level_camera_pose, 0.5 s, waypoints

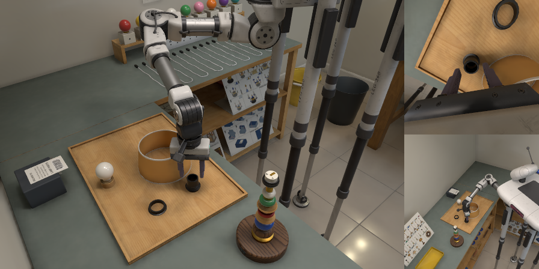R -49 687 692, 0 100 -1, -100 0 9, 51. Base. Camera 762, -2 61 79, 100 3 0
R488672423500600499400500509051 B500500500

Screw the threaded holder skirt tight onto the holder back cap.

R488679423
